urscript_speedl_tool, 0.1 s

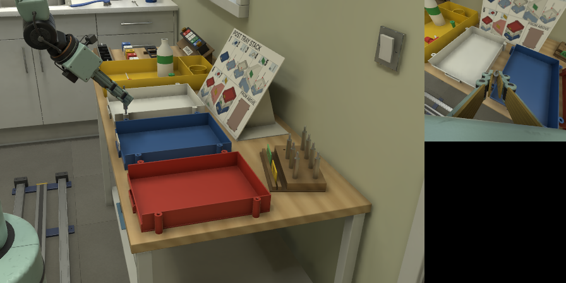R -270 539 1392, 55 72 42, 61 0 -80, 12. Base. Camera 668, 1 44 90, 100 -2 0

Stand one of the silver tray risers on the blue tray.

speedl(in_tool([0.000, 0.000, 0.000, 0.00, 0.00, 0.00]), a=5)
rq_move(255)
set_base([0.000, 0.000, 0.00])
